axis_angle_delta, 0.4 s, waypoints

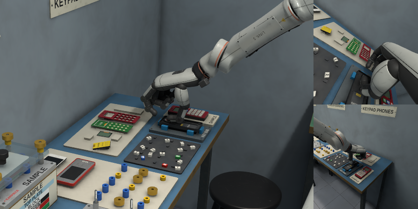R 679 -82 29, 18 1 -98, 98 10 18, 17, tips 23 40 155, 25 93 156, 9 62 106, -14 58 93, -30 55 84. Base. Camera 41 1292 705, 40 -83 -38, -89 -45 5

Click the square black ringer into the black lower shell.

position: -0.9 -0.3 0.3; rotation: 0.21 0.98 0.01 2.5; gripper: 0.9; thumb: 0.1 0.5 -0.1; index: 0.0 -0.6 0.0; middle: 0.0 -0.1 0.0; ring: 0.0 0.0 -0.1; little: 0.0 0.0 0.0
base: 0.0 0.0 0.0
